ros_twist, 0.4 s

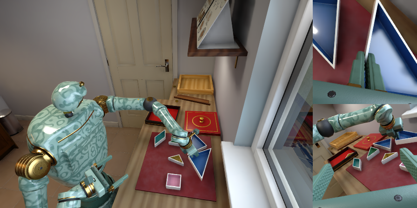R 398 -103 258, 40 91 -7, 89 -40 -20, 110. L 691 218 92, 39 31 -86, 64 -77 1, 4. Base. Camera 778 -472 903, -34 76 -56, 93 36 -7

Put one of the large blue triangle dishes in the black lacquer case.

right_twist: {linear: {x: 0.000, y: 0.000, z: 0.000}, angular: {x: 0.00, y: 0.00, z: 0.00}}
right_gripper: {position: 0.110}
left_twist: {linear: {x: -0.134, y: 0.187, z: 0.008}, angular: {x: 0.01, y: -0.01, z: 0.07}}
left_gripper: {position: 0.000}
cmd_vel: {linear: {x: 0.000, y: 0.000}, angular: {z: 0.000}}
